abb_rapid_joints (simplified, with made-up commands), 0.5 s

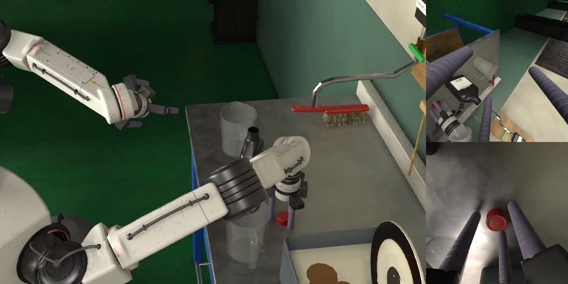R joints 117 32 32 68 110 74 -96, 729 -359 14, 0 0 -100, 100 0 0, 60. L joints 124 21 80 114 -71 -121 89, 607 21 311, 78 26 -56, 30 63 72, 116. Torso joints 691. Camera -372 -929 1233, 63 48 -61, 61 -79 1
T_ROB_R: MoveAbsJ [116.5,31.8,31.7,68.4,110.3,73.9,-96.4], v10, fine, tool0;
T_ROB_R: g_MoveTo 60.0;
T_ROB_L: MoveAbsJ [124.5,21.2,80.2,114.3,-71.1,-121.2,89.0], v10, fine, tool0;
T_ROB_L: g_MoveTo 116.0;
Set_torso [691.2];

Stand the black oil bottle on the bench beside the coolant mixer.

T_ROB_R: MoveAbsJ [123.9,31.6,31.1,70.1,109.3,79.3,-95.3], v200, fine, tool0;
T_ROB_L: MoveAbsJ [124.5,21.2,80.1,114.4,-71.2,-121.2,89.1], v10, fine, tool0;
